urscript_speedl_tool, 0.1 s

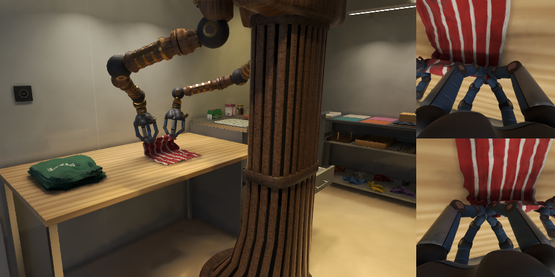R -232 412 1888, -13 98 -17, -99 -13 -1, 8, tips 0 -14 173, 12 0 173, 0 14 173, -11 -1 171. L -361 412 1755, 17 98 13, 2 13 -99, 10, tips 0 16 174, 13 1 172, 1 -14 173, -13 1 173. Base. Camera 1319, 0 22 98, 100 0 0

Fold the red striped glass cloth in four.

speedl(in_tool([0.053, -0.057, -0.002, 0.17, 0.17, 0.02]), a=5) # right
rq_move(255) # right
set_thumb([0.000, 0.000, 0.000]) # right
set_index([0.000, 0.000, 0.000]) # right
set_middle([0.000, 0.000, 0.000]) # right
set_ring([0.000, 0.000, 0.000]) # right
speedl(in_tool([0.061, 0.051, -0.003, -0.21, 0.21, -0.02]), a=5) # left
rq_move(255) # left
set_thumb([0.000, 0.000, 0.000]) # left
set_index([0.000, 0.000, 0.000]) # left
set_middle([0.000, 0.000, 0.000]) # left
set_ring([0.000, 0.000, 0.000]) # left
set_base([0.000, 0.000, 0.00])
